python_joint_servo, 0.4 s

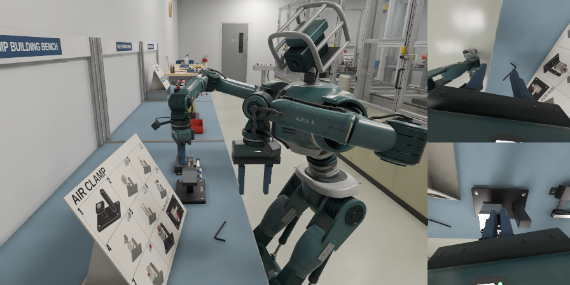R joints 109 11 -109 77 -68 80 58, 502 -15 129, -1 1 -100, 5 -100 -1, 9. L joints 118 76 -104 114 101 -100 -64, 382 359 180, 1 0 -100, 98 -21 1, 50. Torso joints 336. Base. Camera 661 1001 517, -25 -92 -30, -97 26 0
right.servo_j([1.896, 0.184, -1.907, 1.340, -1.181, 1.389, 1.019])
right.gripper.move(0.009)
left.servo_j([2.066, 1.321, -1.809, 1.983, 1.771, -1.737, -1.123])
left.gripper.move(0.050)
torso.move(0.336)
base.move(0.000, 0.000, 0.000)

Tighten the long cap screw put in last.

right.servo_j([1.948, 0.181, -1.984, 1.358, -1.112, 1.344, 1.809])
right.gripper.move(0.000)
